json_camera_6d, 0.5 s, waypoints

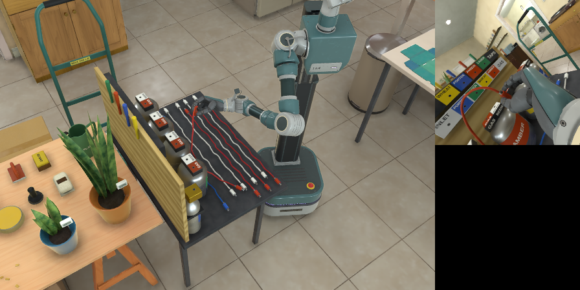R -97 -153 1919, -69 57 -44, -72 -62 32, 11, tips 14 33 124, 24 59 125, 6 60 125, -10 43 56, -22 42 51. Base. Camera 2334, 1 -64 -77
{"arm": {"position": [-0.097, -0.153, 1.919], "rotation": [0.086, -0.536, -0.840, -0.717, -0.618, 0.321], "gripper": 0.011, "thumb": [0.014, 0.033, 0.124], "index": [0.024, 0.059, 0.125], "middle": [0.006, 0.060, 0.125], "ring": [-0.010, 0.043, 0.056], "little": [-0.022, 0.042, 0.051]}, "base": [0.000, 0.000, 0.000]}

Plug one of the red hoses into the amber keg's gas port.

{"arm": {"position": [-0.113, -0.086, 1.856], "rotation": [-0.052, -0.589, -0.806, -0.628, -0.609, 0.485], "gripper": 0.000, "thumb": [0.017, 0.053, 0.117], "index": [0.022, 0.048, 0.121], "middle": [0.005, 0.051, 0.121], "ring": [-0.010, 0.044, 0.056], "little": [-0.021, 0.041, 0.051]}, "base": [0.000, 0.000, 0.000]}
